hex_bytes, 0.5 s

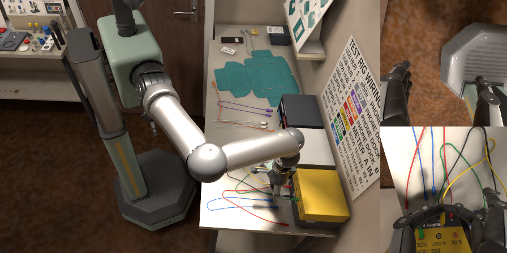R 291 975 476, 1 100 7, 0 -7 100, 0, tips 0 -11 129, 23 82 143, 0 5 131, -23 82 143. L -287 1420 1127, 0 100 0, 36 0 -93, 126, tips 0 76 145, 23 -74 147, 0 -74 147, -23 -74 147. Base. Camera 1891, -2 79 62, 100 2 0

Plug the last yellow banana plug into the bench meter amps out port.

6C075F870800800800FFF80080080080080C80180080080080080C801800800800800800800000800800800800800800800800800800800800800800800
